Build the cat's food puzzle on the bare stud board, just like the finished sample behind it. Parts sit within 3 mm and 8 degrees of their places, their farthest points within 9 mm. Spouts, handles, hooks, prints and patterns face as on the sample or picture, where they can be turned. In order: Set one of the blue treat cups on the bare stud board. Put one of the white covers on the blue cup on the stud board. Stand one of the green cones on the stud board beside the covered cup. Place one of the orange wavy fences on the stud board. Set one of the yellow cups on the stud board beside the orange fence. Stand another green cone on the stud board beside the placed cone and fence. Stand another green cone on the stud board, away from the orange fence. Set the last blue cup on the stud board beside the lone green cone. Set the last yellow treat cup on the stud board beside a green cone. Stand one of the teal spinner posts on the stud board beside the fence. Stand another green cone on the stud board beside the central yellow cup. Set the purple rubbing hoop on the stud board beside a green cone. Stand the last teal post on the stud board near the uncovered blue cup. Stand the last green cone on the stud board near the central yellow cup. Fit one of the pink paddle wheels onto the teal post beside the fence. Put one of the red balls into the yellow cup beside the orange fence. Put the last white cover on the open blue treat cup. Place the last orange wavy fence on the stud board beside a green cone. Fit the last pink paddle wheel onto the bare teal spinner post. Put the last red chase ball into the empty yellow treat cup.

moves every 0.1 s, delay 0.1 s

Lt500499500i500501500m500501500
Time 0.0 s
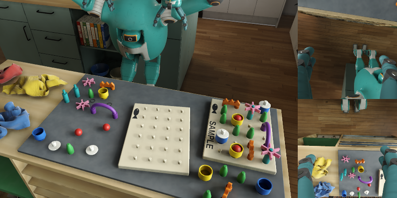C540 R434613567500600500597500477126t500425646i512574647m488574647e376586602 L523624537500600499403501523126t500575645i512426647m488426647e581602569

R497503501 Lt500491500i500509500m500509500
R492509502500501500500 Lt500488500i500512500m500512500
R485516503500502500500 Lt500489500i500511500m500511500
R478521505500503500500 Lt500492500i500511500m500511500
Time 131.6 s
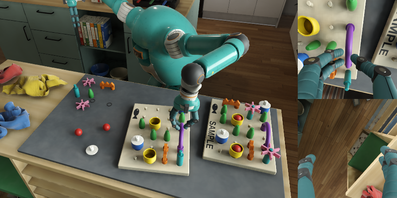C540 R389649613500600500528500404126t500425646i512574647m488574647e412620677 L527670415494600500599506484011t500514646i512485647m488487647e583617469

L500502500500500496500t500494500i500505500m500506500
L500504500t500495500i500505500m500505500
L500507500i500505500
L500509500t500498499i500501499m500502499
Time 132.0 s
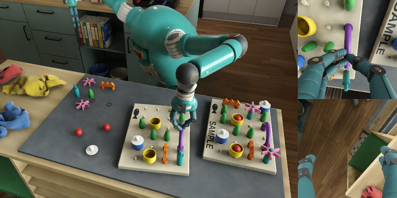C540 R389649613500600500528500404126t500425646i512574647m488574647e412620677 L527671415500600500599500484000t500506646i512492647m488494647e581617468

L501510500t500493497i500504498m500506497
L501513500
L500514500
Lm500507498
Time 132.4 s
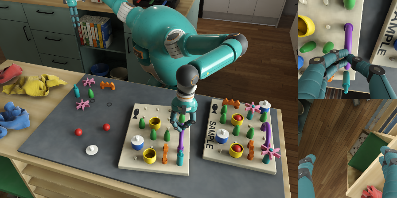C540 R389649613500600499528499404126t500425646i512574647m488574647e412620677 L527672415499600499599501485000t500506645i512494646m488493647e581617468

hold
hold
L500507500t500495498m500506498
L500501500t500499499i500499500m500502499
L500496500t500504500i500497501m500498500
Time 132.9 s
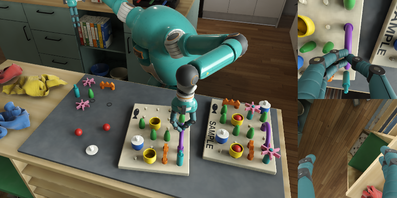C540 R389650613500600500528500404126t500425646i512574647m488574647e412620677 L527672415500600500599500484000t500506645i512494646m488493647e581617468

L500493500t500505500i500496501m500497500
L500494501t500505500m500496500
Lt500503500
hold
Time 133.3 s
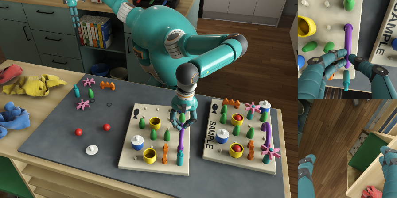C540 R389649613500600500528499404126t500425646i512574647m488574647e412620677 L527670416500600500599500484003t500510645i512491646m488491647e581617468

L500500499
L500499500
L498493501
L496486502
L489481506500501500500e496504495
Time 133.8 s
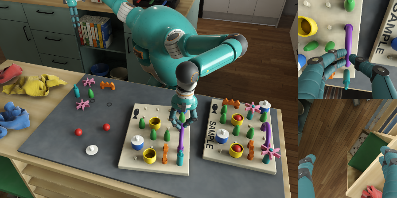C540 R389649613500600500528500404126t500425646i512574647m488574647e412620677 L526667416500600500599500484004t500511645i512490647m488490647e581617467

L481481512500502500500
L471486519500503500500
L463492524500504500500
L457498527501505501500
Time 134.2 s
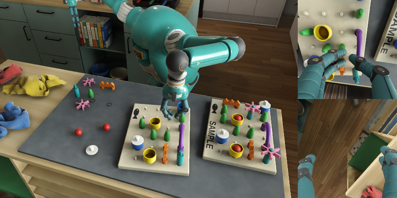C540 R389649613500600500528500404126t500425646i512574647m488574647e412620677 L515661423500600499598500480004t500511645i512490647m488490647e577618464

L456501528501505501500
L456502528501505500500
L456502529500504500500
L455502529500504501500
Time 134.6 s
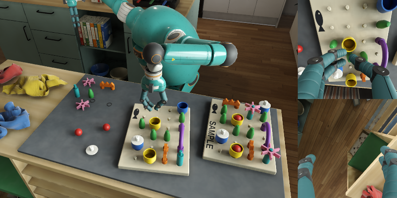C540 R389649613500600500528500404126t500425646i512574647m488574647e412620677 L498661434499600500597501474004t500511645i512490647m488490647e570620458

L456502528501505501500
L456502528501505501500e462508484
L456502528500505501500e461505487
L456502529500505501500
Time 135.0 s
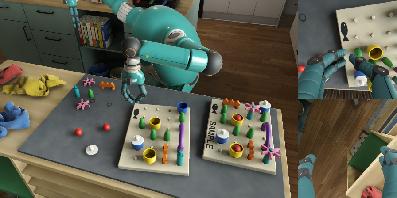C540 R389649613500600500528500404126t500425646i512574647m488574647e412620677 L479662447498600500595502467004t500511645i512490647m488490647e555624451

L456502529501504500500
L456502528501504500500
L456502528500505501500
L456502528500505501500
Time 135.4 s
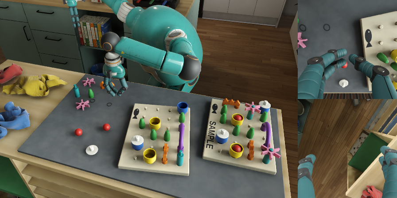C540 R389649613500600500528500404126t500425646i512574647m488574647e412620677 L458663461498600501592502460004t500511645i512490647m488490647e529628446

L456502529500505501500e452502505
L456502529500504501500e454501508
L456501528500504501500e457495512
L456502528501505501500e457490516
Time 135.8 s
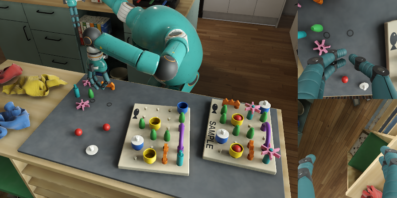C540 R389649613500600500528500404126t500425646i512574647m488574647e412620677 L439663473497600501589503454004t500511645i512490647m488490647e509628450

L456502528500505501500t500504500i500495500m500496500
L456501528500505501500t500513500i500487500m500487500
L457502528500505501500i500487500m500487500
L459505527500504501500
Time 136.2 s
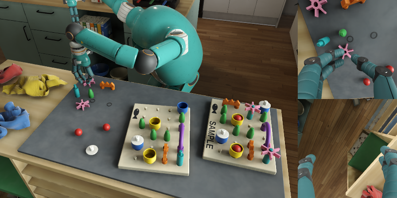C540 R389649613500600500528500404126t500425646i512574647m488574647e412620677 L423664484497600502585503448019t500519645i512483647m488483647e494626456

L464507524500503501500
L473512518500503501500
L482517511500502501500
L491516505e496505503
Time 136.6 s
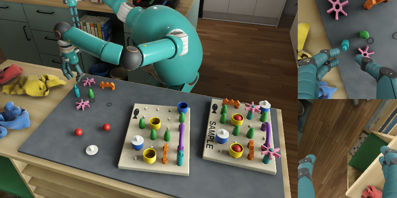C540 R389649613500600500528500404126t500425646i512574647m488574647e412620677 L408669494497600502583504444031t500524645i512477647m488476647e478629467

L497511502
L500505500
hold
hold
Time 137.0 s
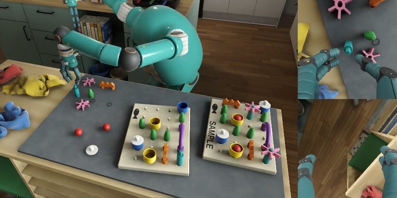C540 R389649613500600500528500404126t500425646i512574647m488574647e412620677 L407672494496600502583504444031t500524645i512477647m488476647e478630467

hold
L501505501
L502512501
L502520501500501500500
L501524500
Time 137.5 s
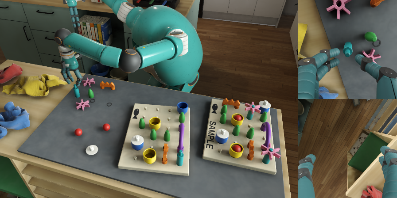C540 R389649613500600500528500404126t500425646i512574647m488574647e412620677 L408677495496600502582504444031t500524645i512477647m488476647e479632466

L500522500
L500517500t500496500i500504500m500504500
L500512501t500488500i500512500m500512500
L500508500i500512500m500512500
